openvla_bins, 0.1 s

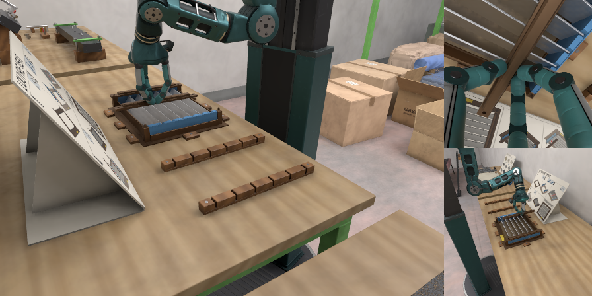R -179 -131 907, 4 90 43, 53 34 -78, 10, tips 0 -24 153, 7 4 152, -7 4 152. Base. Camera 399, 1 -88 -47

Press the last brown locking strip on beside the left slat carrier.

142 132 122 130 127 131 0 128 128 128 128 128 128 128 128 128 128 128 128
